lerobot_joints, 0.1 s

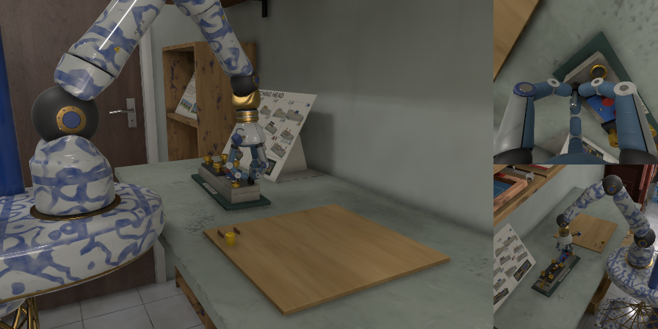R joints -6 31 14 109 -18 43 -75, 483 107 66, 1 -9 -100, -28 96 -9, 12, tips 0 -15 132, 13 6 131, -12 6 131. Torso joints 587. Base. Camera 39 -784 351, 42 87 -24, 90 -44 -1
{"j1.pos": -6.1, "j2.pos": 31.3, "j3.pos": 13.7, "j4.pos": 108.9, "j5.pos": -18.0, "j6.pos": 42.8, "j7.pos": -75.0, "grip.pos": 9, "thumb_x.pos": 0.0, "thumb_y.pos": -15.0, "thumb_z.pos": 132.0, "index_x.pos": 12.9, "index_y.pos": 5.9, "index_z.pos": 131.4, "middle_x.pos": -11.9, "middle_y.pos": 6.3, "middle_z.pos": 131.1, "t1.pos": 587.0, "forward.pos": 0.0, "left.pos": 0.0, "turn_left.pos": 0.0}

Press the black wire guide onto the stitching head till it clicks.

{"j1.pos": -5.7, "j2.pos": 30.8, "j3.pos": 14.0, "j4.pos": 108.8, "j5.pos": -17.7, "j6.pos": 43.5, "j7.pos": -75.5, "grip.pos": 0, "thumb_x.pos": 0.0, "thumb_y.pos": 2.1, "thumb_z.pos": 120.1, "index_x.pos": -8.1, "index_y.pos": -5.0, "index_z.pos": 113.5, "middle_x.pos": 8.2, "middle_y.pos": -4.7, "middle_z.pos": 113.4, "t1.pos": 586.6, "forward.pos": 0.1, "left.pos": 0.0, "turn_left.pos": 0.0}
